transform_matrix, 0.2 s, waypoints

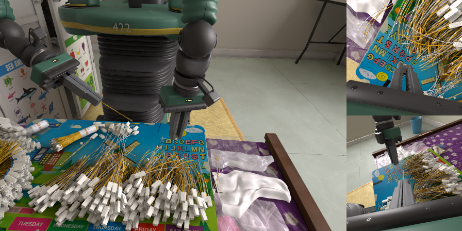R 455 -4 195, 15 83 -54, 98 -17 0, 0. L 453 208 106, -8 -14 -99, 47 -88 9, 10. Camera 920 247 474, -83 -9 -55, -12 99 2
right matrix: 0.092 0.985 0.146 0.455 0.535 -0.173 0.827 -0.004 0.840 0.002 -0.543 0.195; gripper: 0.000
left matrix: 0.880 0.467 -0.083 0.453 0.453 -0.880 -0.145 0.208 -0.141 0.090 -0.986 0.106; gripper: 0.010

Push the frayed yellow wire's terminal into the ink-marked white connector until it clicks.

right matrix: 0.092 0.985 0.146 0.455 0.536 -0.173 0.827 -0.004 0.839 0.002 -0.543 0.195
left matrix: 0.797 0.596 -0.093 0.456 0.569 -0.794 -0.215 0.193 -0.202 0.118 -0.972 0.113; gripper: 0.000
